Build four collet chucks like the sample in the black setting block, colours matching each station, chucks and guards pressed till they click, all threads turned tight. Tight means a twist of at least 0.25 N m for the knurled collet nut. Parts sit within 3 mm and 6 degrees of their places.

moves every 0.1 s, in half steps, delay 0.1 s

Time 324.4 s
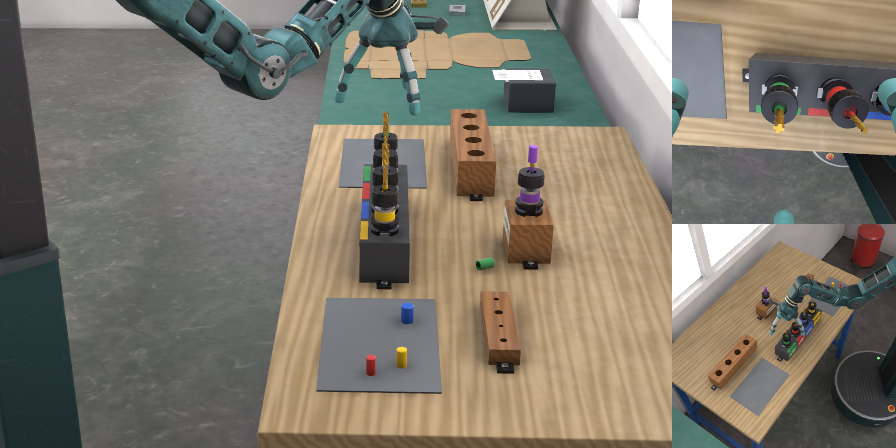C526 R522662717500600499452499412148t500416653i572541654m428542654e468633663

Rt500502500i500500499m500500499
R510492497503498496500t500513500i494497499m506497499
R525482491505498493500t500514500i490494499m510494499
R545474478508496489500t500511500i491495500m510494500
R561472466507492484500t500506500i491495500m510494500
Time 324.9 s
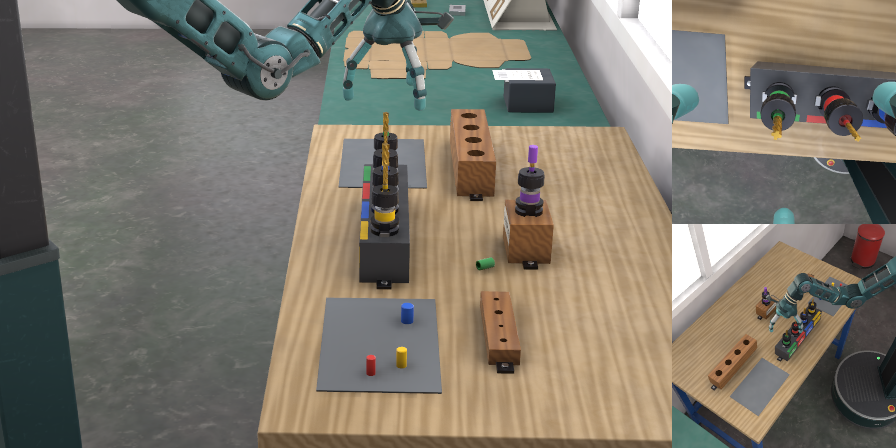C526 R526660716504600502453503412132t500427653i565537653m435538652e469632663

R571480451506490485500t500505500i490494500m511494500
R575494438502490487500t500504500i490494500m510494500
R571514431499492494500t500505500i490495500m510494500
R563532429497492499500t500507500i490494500m511494500
R551544426495492503500t500508500i490494500m511494500
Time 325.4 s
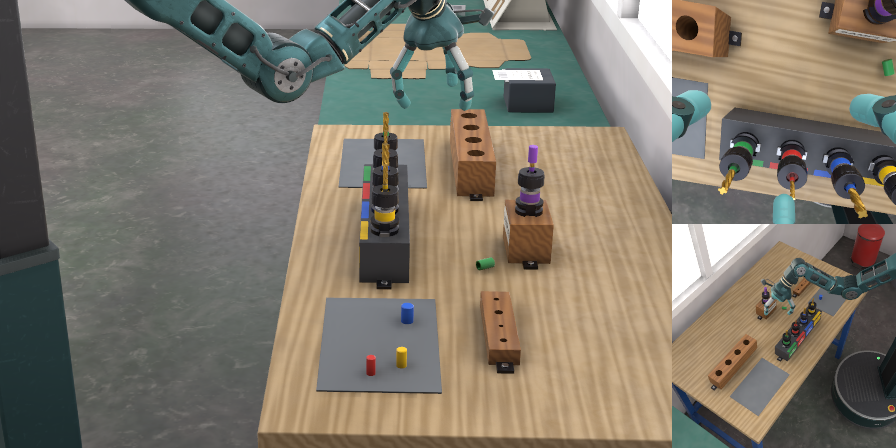C526 R545659701513599505461510408104t500435653i551529653m450529652e477631655

R541552425495492507500t500508500i490494500m511494499
R533558423496492509500t500508500i490494496m510494494
R527562421497494511500t500509500i490494492m510494490
R520562420500494512500t500509500i490494487m511494486
R515560419501496511500t500511497i490494488m510494490
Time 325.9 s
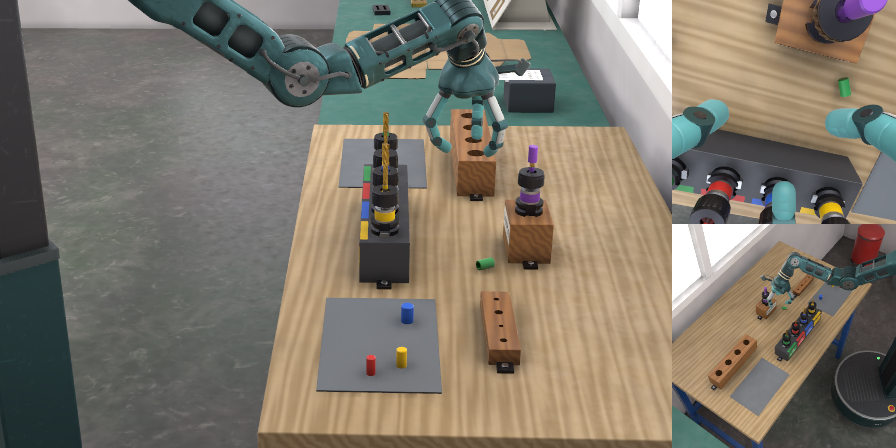C526 R555674680505600502467503406069t500449653i534520647m467519645e484629644

R511556421503496510500t500512491i491495492m508496494
R510550423506496506500t500512488i497498496m502499498
R509536438506498503500t500512487i498499498m502499499
R509522454505500502500t500510492i498499500
R506510474t500507498i495497498m505497498
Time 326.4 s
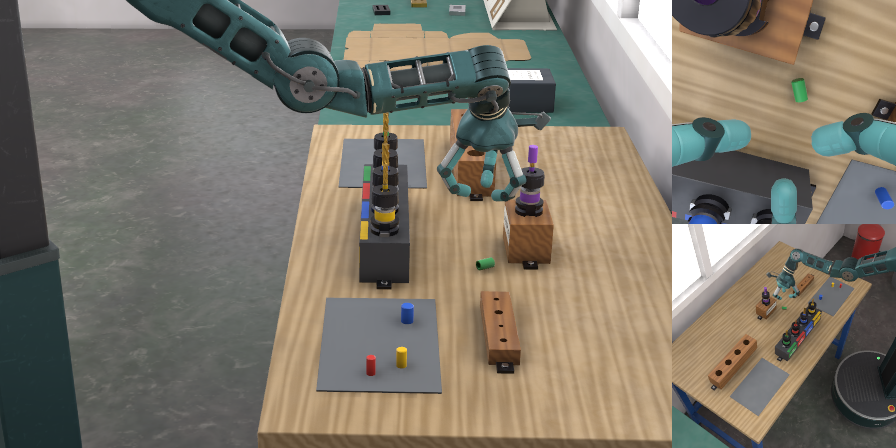C526 R558687661498600506470505405043t500468639i525515636m476514637e488627633

R501504490t500493506i499500500m501500500
Rt500496501i499500500
Rt500501497
hold
Rt500504497
